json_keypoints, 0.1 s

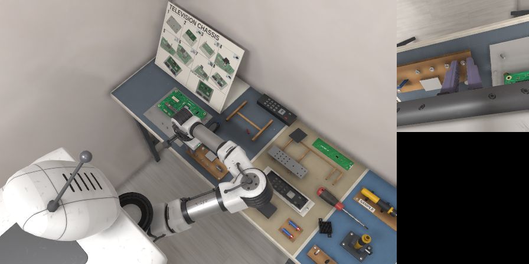R 579 155 34, 0 0 -100, 1 100 0, 15. Base. Camera 245 -395 1282, 28 41 -87, 70 -71 -10
{"arm": {"points": [579.3, 155.5, 153.6, 578.8, 138.2, 33.6, 579.1, 172.8, 33.6]}, "base": [0.0, 0.0, 0.000]}

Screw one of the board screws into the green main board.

{"arm": {"points": [579.1, 155.3, 147.6, 578.8, 138.1, 27.6, 579.1, 172.8, 27.6]}}
